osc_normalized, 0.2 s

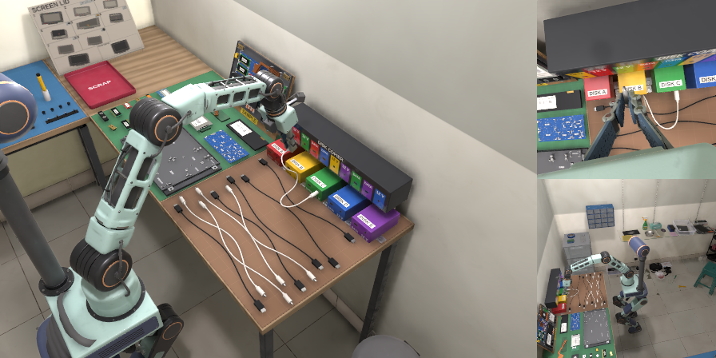R 695 118 140, 34 5 -94, 14 -99 0, 10. Base. Camera -32 -771 1082, 42 59 -69, 80 -59 -1

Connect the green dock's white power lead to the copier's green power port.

[0.090, -0.002, -0.042, 0.002, 0.009, -0.136, 0.99, 0.000, 0.000, 0.000]
